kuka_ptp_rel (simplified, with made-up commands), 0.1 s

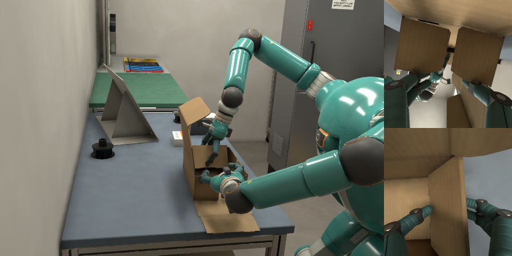R joints 146 57 -123 117 -95 49 -5, 522 -113 44, 33 4 -94, 7 -100 -1, 54, tips 0 -36 139, 12 35 139, -12 35 139. L joints 105 78 -104 101 25 45 -32, 510 91 91, 7 -99 -15, 99 9 -13, 59, tips 0 36 144, 12 -41 147, -12 -40 146. Torso joints 371. Base. Camera 696 1137 566, -9 -95 -31, -100 8 5

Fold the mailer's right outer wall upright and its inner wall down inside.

R: GRIP(49.0)
R: SET_thumb({thumb_x 0.0, thumb_y 0.5, thumb_z -1.1})
R: SET_index({index_x 0.0, index_y -1.2, index_z -1.5})
R: SET_middle({middle_x 0.0, middle_y -1.4, middle_z -0.9})
L: GRIP(62.6)
